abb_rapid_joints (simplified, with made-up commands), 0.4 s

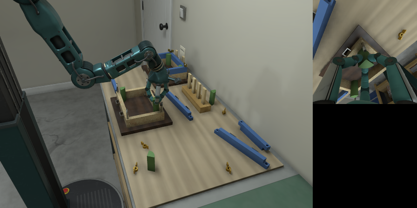R joints 6 13 101 8 -84 162, 481 -37 133, -14 -7 -99, -96 -22 15, 17, tips 0 -15 151, 15 9 151, -16 9 152. Torso joints 837. Base. Camera 216 -878 709, 25 79 -56, 95 -31 -2
MoveAbsJ [5.7,13.4,100.5,8.2,-83.5,161.6], v10, fine, tool0;
g_MoveTo 16.7;
Set_thumb [0.0,-15.0,151.3];
Set_index [14.7,8.5,150.9];
Set_middle [-15.5,9.0,151.7];
Set_torso [836.9];
Set_base [0.0,0.0,0.0];

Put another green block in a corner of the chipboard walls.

MoveAbsJ [5.7,12.6,97.6,8.3,-79.9,161.0], v50, fine, tool0;
g_MoveTo 17.5;
Set_thumb [-1.0,10.0,136.3];
Set_index [-18.3,-6.5,127.9];
Set_middle [19.4,-11.0,122.7];
